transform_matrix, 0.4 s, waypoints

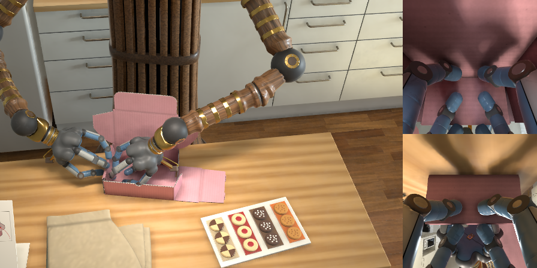R 587 -93 929, 1 83 -56, -70 41 59, 36, tips 0 -30 179, 29 0 178, 3 26 176, -25 -1 176. L 588 -35 884, -1 -62 -79, 72 55 -43, 42, tips 0 29 179, 29 0 178, -2 -32 179, -33 0 180. Base. Camera 1837 226 2365, -70 0 -71, -5 100 5
right matrix: -0.715 -0.699 0.010 0.587 -0.384 0.405 0.829 -0.093 -0.584 0.589 -0.559 0.929; gripper: 0.036; thumb: 0.000 -0.030 0.179; index: 0.029 0.000 0.178; middle: 0.003 0.026 0.176; ring: -0.025 -0.001 0.176
left matrix: -0.697 0.717 -0.006 0.588 0.567 0.546 -0.616 -0.035 -0.439 -0.432 -0.788 0.884; gripper: 0.042; thumb: 0.000 0.029 0.179; index: 0.029 0.000 0.178; middle: -0.002 -0.032 0.179; ring: -0.033 0.000 0.180
base: 0.000 0.000 0.000

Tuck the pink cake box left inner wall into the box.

right matrix: -0.716 -0.698 0.010 0.587 -0.536 0.558 0.634 -0.079 -0.448 0.448 -0.774 0.928; gripper: 0.068; thumb: 0.000 -0.042 0.179; index: 0.042 0.000 0.179; middle: 0.001 0.045 0.179; ring: -0.044 -0.001 0.179
left matrix: -0.698 0.716 -0.007 0.587 0.567 0.547 -0.616 -0.039 -0.437 -0.434 -0.788 0.882; gripper: 0.048; thumb: 0.000 0.030 0.179; index: 0.030 0.000 0.178; middle: -0.003 -0.038 0.182; ring: -0.031 0.000 0.179
